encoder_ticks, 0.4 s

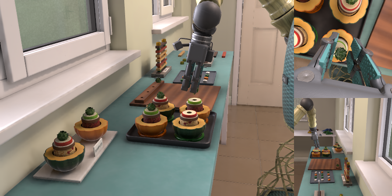R joints 141 3 59 114 -58 -56 100, 555 169 134, 21 -4 -98, -20 -98 0, 29. Torso joints 424. Camera 571 1182 431, 12 -94 -32, -99 -12 -4
3653,2084,2719,3343,1388,1409,3182,29,424

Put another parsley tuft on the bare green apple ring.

3652,2077,2720,3341,1390,1415,3186,27,424
